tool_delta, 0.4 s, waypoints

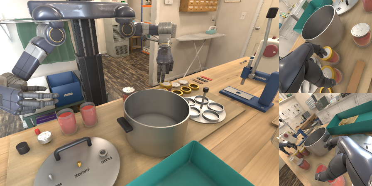R -298 244 416, 62 35 71, 75 -1 -66, 79, tips 15 0 125, 24 94 126, 6 94 125, -10 40 66, -21 39 60. L 106 304 692, 0 100 1, 7 -1 100, 74, tips 15 -2 125, 24 -91 126, 6 -91 125, -10 -40 66, -21 -39 59. Base. Camera 450, 0 50 86, 100 0 0

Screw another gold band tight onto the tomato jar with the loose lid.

R499500500500500500499t500500500i500500500m500500500r500500500l500500500 L404546516499500513499t500500500i500500500r500500500l500500500 B500500500
